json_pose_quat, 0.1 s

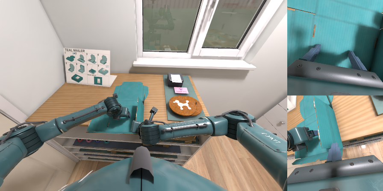R 405 5 931, 62 15 -77, -7 -97 -24, 0. L 514 136 867, 37 -3 -93, -8 -100 0, 90. Base. Camera 110 -2 1423, 73 -1 -68, -1 -100 0
{"right": {"position": [0.405, 0.005, 0.931], "rotation": [0.102, -0.939, 0.072, -0.320], "gripper": 0.000}, "left": {"position": [0.514, 0.136, 0.867], "rotation": [0.008, 0.981, -0.037, 0.190], "gripper": 0.090}, "base": [0.000, 0.000, 0.000]}

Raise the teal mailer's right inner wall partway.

{"right": {"position": [0.404, 0.034, 0.934], "rotation": [0.110, -0.939, 0.074, -0.317]}, "left": {"position": [0.510, 0.137, 0.854], "rotation": [0.013, 0.983, -0.037, 0.178]}}
